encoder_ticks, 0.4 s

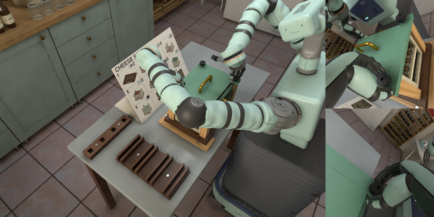R joints 142 19 -91 97 -90 132 -32, 314 40 210, -1 0 -100, -16 -99 0, 33, tips 12 16 104, 19 62 105, 6 62 105. L joints 111 77 -89 85 -75 117 43, 485 268 210, 0 1 -100, 63 78 1, 34, tips 13 -17 104, 20 -63 106, 5 -63 105. Torso joints 165. Base. Camera 92 860 917, 40 -52 -76, -80 -60 0
3663,2261,1014,3151,1020,3546,1689,33,12,16,104,19,62,105,6,62,105,3306,2929,1033,3018,1190,3382,2541,34,13,-17,104,20,-63,106,5,-63,105,165,0,0,2048

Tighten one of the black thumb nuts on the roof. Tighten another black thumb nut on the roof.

3749,2309,1036,3356,866,3382,1367,34,13,17,104,19,62,105,6,62,105,3246,3115,1112,3242,1280,2915,3298,34,13,-17,104,20,-63,106,5,-63,105,165,0,0,2048
